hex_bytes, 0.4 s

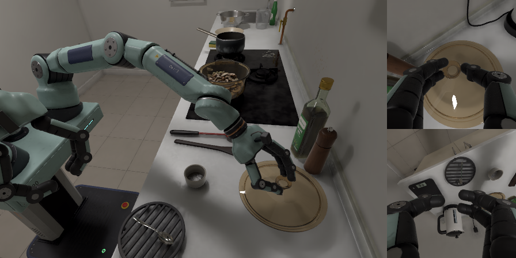R -256 310 242, 35 93 -13, 58 -11 81, 24, tips 0 -24 159, 15 23 160, -15 23 161. L 209 490 355, 64 66 -39, -64 18 -74, 29, tips 0 31 176, 15 -15 179, -15 -26 178. Camera 581, -4 64 77, 100 6 0

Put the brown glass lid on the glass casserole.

800800800800800800D6D8008008008008008008008008007A476C5C08257F27DEE76800800800800800800800800800
